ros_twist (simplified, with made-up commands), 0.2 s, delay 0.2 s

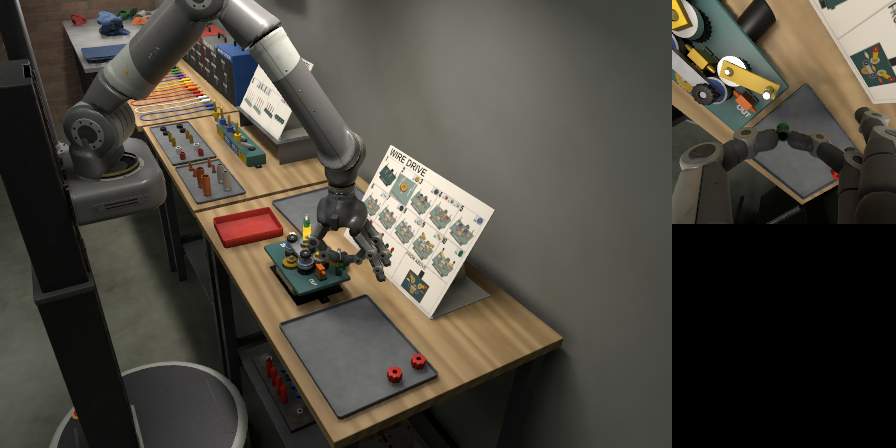R 488 -337 139, 2 -2 -100, 73 -69 2, 10, tips 0 -19 159, 30 98 175, 0 14 160, -30 98 175. Base. Camera -6 -1231 863, 40 75 -52, 89 -47 1

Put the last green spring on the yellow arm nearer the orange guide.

twist: {linear: {x: 0.020, y: 0.061, z: 0.024}, angular: {x: -0.02, y: 0.02, z: 0.03}}
gripper: {position: 0.000}
thumb: {thumb_x: 0.000, thumb_y: 0.000, thumb_z: 0.000}
index: {index_x: 0.000, index_y: 0.000, index_z: 0.000}
middle: {middle_x: 0.000, middle_y: 0.000, middle_z: 0.000}
ring: {ring_x: 0.000, ring_y: 0.000, ring_z: 0.000}
cmd_vel: {linear: {x: 0.000, y: 0.000}, angular: {z: 0.00}}
